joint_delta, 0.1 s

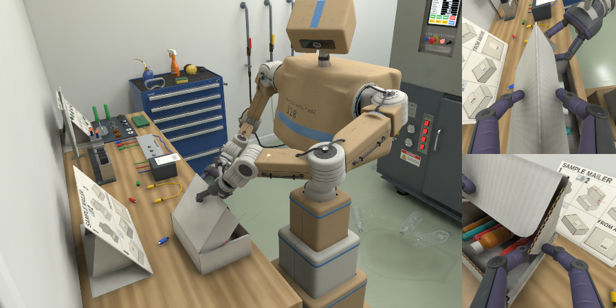R joints 1 34 -40 113 10 -29 102, 457 -168 125, 85 37 -37, 47 -85 24, 8, tips 0 -13 146, 0 12 145. L joints 77 14 -86 74 -46 5 138, 474 -41 184, 13 -69 -71, -97 4 -22, 50, tips 0 35 145, 0 -31 146. Torso joints 630. Base. Camera 884 895 865, -42 -78 -45, -86 51 -7

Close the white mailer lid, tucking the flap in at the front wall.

R472503496513521511481513t500494500i500506501 L492510500527512471498481t500490499i500510498 B500500500
